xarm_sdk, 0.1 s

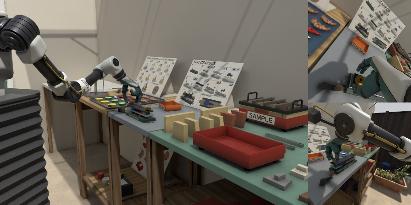R 618 -296 76, 1 0 -100, 67 -74 0, 39, tips 15 21 124, 24 75 125, 7 75 125, -10 40 66, -21 39 59. Base. Camera -785 -1014 386, 90 38 -20, 38 -92 -1
arm.set_servo_cartesian([618.1, -295.6, 75.9, 179.8, -0.6, 42.1])
arm.set_gripper_position(348)
arm.move_thumb(15.0, 20.6, 124.0)
arm.move_index(23.8, 74.7, 125.0)
arm.move_middle(6.6, 75.0, 124.8)
arm.move_ring(-9.7, 40.3, 65.9)
arm.move_little(-21.4, 39.2, 59.4)
base.move(0.0, 0.0, 0.0)

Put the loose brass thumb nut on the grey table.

arm.set_servo_cartesian([611.8, -302.0, 76.1, 180.0, -0.1, 35.3])
arm.set_gripper_position(293)
arm.move_thumb(14.9, 23.1, 123.9)
arm.move_index(23.8, 70.8, 125.0)
arm.move_middle(6.6, 70.9, 124.8)
arm.move_ring(-9.7, 40.3, 65.3)
arm.move_little(-21.1, 39.3, 58.6)
base.move(0.1, 0.1, 0.0)
